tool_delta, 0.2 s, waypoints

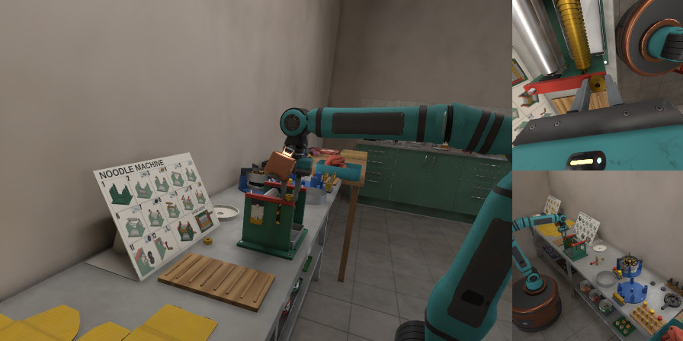R 125 258 868, 0 100 -1, 95 -1 -30, 27. Base. Camera 455, 2 21 98, 100 -8 0

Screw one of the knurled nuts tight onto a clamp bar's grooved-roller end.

R501500500500500573492 B500500500
